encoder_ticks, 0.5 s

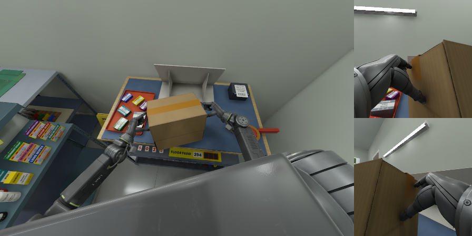R joints -12 21 12 96 116 -51 -53, 457 -232 1034, 35 83 -43, 79 0 62, 53, tips 10 -6 104, 11 82 106, 5 37 62, -9 33 55, -18 33 50. L joints 3 39 -43 106 -131 -10 -158, 456 50 1034, 36 -82 -44, -79 -1 -62, 54, tips 9 6 104, 11 -84 105, 5 -37 63, -8 -34 56, -18 -33 50. Torso joints 903. Base. Head -14 58. Camera 119 -17 1559, 52 -13 -85, -24 -97 0
1917,2289,2187,3135,3372,1469,1448,53,10,-6,104,11,82,106,5,37,62,-9,33,55,-18,33,50,2087,2489,1560,3256,554,1931,253,54,9,6,104,11,-84,105,5,-37,63,-8,-34,56,-18,-33,50,903,0,0,2048,1890,2705

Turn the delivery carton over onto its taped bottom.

2018,2471,2019,3078,3345,1450,1968,32,12,9,106,13,70,108,5,37,59,-9,33,53,-17,33,48,2079,2491,1646,3296,762,2203,475,37,13,-9,107,12,-70,108,5,-37,60,-8,-34,53,-17,-33,48,903,0,0,2048,1890,2704
